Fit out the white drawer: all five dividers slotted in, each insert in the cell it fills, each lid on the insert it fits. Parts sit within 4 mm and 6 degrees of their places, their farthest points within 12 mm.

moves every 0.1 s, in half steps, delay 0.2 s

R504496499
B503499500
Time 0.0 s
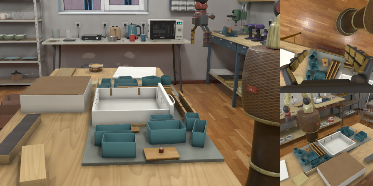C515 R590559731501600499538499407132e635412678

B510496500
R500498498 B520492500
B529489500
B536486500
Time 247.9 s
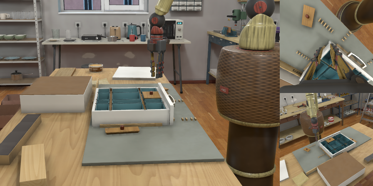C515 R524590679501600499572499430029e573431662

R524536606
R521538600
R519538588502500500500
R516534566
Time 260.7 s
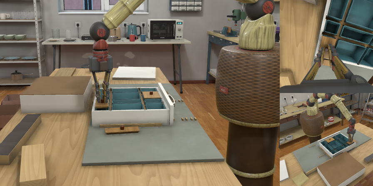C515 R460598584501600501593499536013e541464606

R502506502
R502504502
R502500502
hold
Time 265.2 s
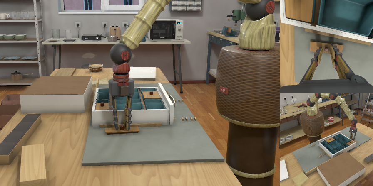C515 R482615554501600501595499531029e548470587

hold
R500496502
hold
hold
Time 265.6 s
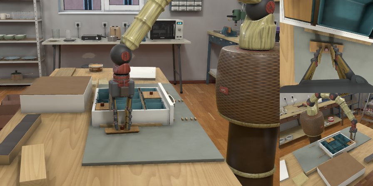C515 R482615554501600501595499531029e548470587

hold
hold
hold
hold
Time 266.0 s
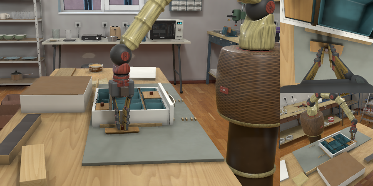C515 R482615554501600501595499531014e548470587

hold
hold
hold
R503480504
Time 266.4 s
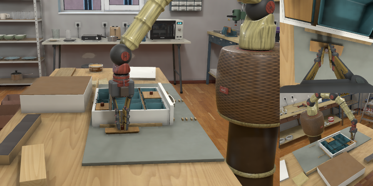C515 R482615554501600501595499531013e548470587

R503458506500502500500
R502428512
R504412524500502500500
R502404542500504500500
R505412562500504498500
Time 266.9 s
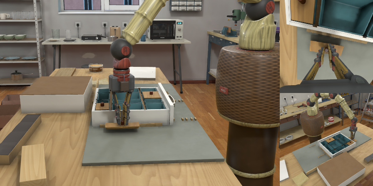C515 R482606556500600501595499530013e551460590

R506430582500504498500
R507448596500504498500
R506468606500504500500
R507484610502504500500
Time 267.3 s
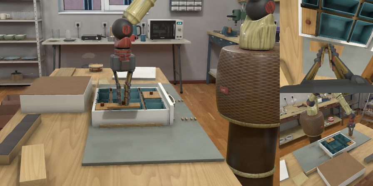C515 R483590569501600500596500527013e555446600

R509502610502504500500
R508512606
R506522594502502500500
R506526578502504500500
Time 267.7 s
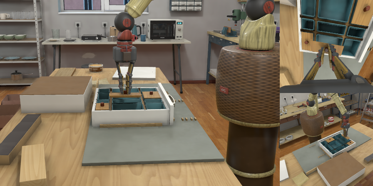C515 R484588591501600500597499525013e555442612

R506526552
R505520530
R504510512
R503502504500500500500
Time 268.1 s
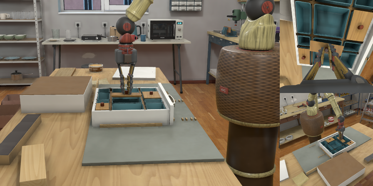C515 R485594605501600500597499523013e553444618

hold
hold
hold
hold
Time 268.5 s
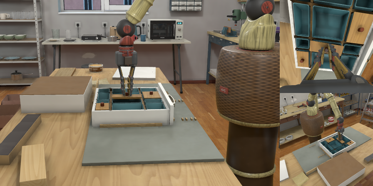C515 R485595606501600500597499523013e553445618

R502496498
hold
hold
hold
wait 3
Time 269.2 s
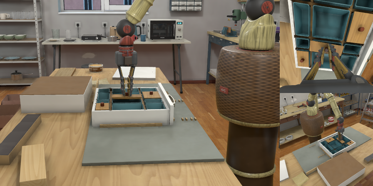C515 R485595606501600500597499523013e553445618

R504500499500494502500
R504506501500490502500
R504512501500492502500
R502516502
R502514500
R502512500
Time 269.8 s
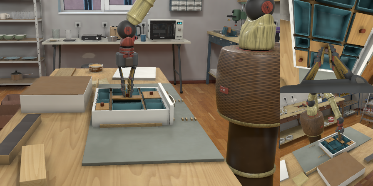C515 R486597606500600500596500528013e552446617

R502508500
R504506501
hold
hold
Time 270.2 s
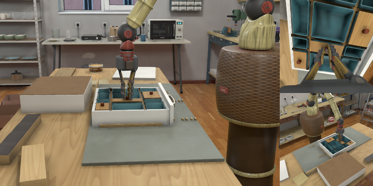C515 R486600606500600500596500528013e551448617

R502498500500500500513
hold
hold
hold
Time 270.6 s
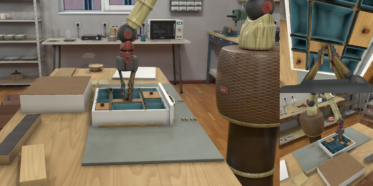C515 R486600606501600500596499528013e551448617

hold
hold
hold
hold
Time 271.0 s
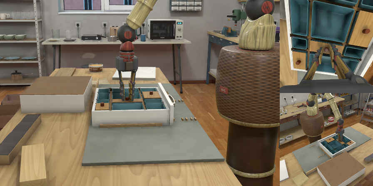C515 R486601606501600500596499528026e551448617

R502488502
R502474502
R505450503500500500524
R514426510
R521406517
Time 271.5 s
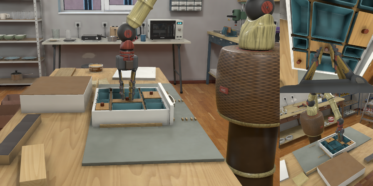C515 R486598606500600500596500528026e553445618

R530400522
R530406522
R527418520
R523442517
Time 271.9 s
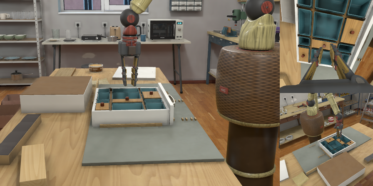C515 R490579609500600500596500527031e563431621

R516468512
R511488508
hold
hold
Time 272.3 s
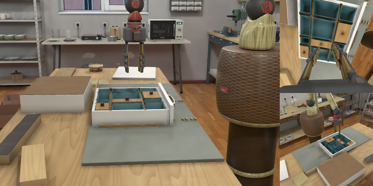C515 R494569612500600500596500528050e568425623

hold
hold
hold
R502496500
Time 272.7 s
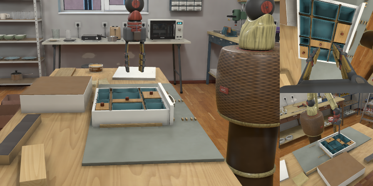C515 R494569613501600500596499528050e569425623

hold
hold
hold
hold
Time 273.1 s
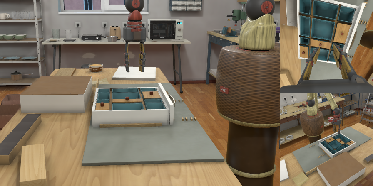C515 R494569613501600500596499528050e569425623

hold
hold
hold
hold
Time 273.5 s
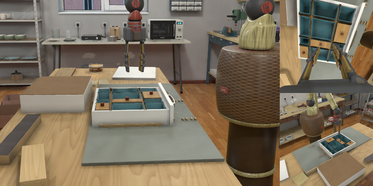C515 R494569613501600500596499528050e569425623

done
